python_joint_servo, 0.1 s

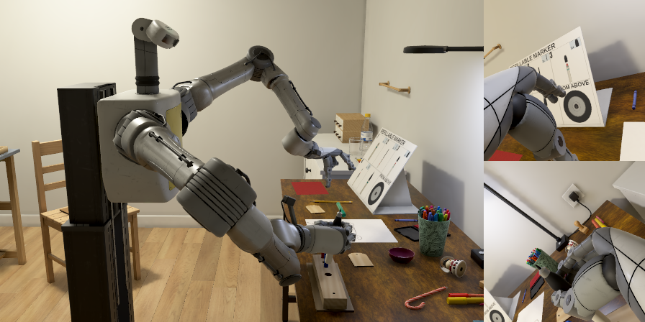R joints 58 73 -101 117 -64 -39 -128, 559 -142 171, 30 94 -15, 93 -32 -16, 14, tips 16 34 133, 25 64 135, 8 65 135, -11 62 130. L joints 104 69 -127 114 -152 67 -45, 652 394 162, 41 11 -91, -73 -56 -39, 104, tips 9 10 133, 26 -113 135, 7 -113 135, -11 -44 71. Torso joints 674. Base. Camera 368 -1306 622, -4 97 -23, 100 4 -1
right.servo_j([1.015, 1.278, -1.770, 2.042, -1.113, -0.678, -2.235])
right.gripper.move(0.014)
right.move_thumb(0.016, 0.034, 0.133)
right.move_index(0.025, 0.064, 0.135)
right.move_middle(0.008, 0.065, 0.135)
right.move_ring(-0.011, 0.062, 0.130)
left.servo_j([1.817, 1.197, -2.211, 1.993, -2.657, 1.164, -0.778])
left.gripper.move(0.104)
left.move_thumb(0.009, 0.010, 0.133)
left.move_index(0.026, -0.113, 0.135)
left.move_middle(0.007, -0.113, 0.135)
left.move_ring(-0.011, -0.044, 0.071)
torso.move(0.674)
base.move(0.000, 0.000, 0.000)

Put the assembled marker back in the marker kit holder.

right.servo_j([0.988, 1.249, -1.770, 2.013, -1.132, -0.697, -2.228])
right.gripper.move(0.000)
right.move_thumb(0.009, 0.068, 0.118)
right.move_index(0.022, 0.047, 0.128)
right.move_middle(0.007, 0.054, 0.130)
right.move_ring(-0.011, 0.058, 0.128)
left.move_thumb(0.008, 0.010, 0.133)
left.move_index(0.026, -0.112, 0.135)
left.move_middle(0.007, -0.112, 0.135)
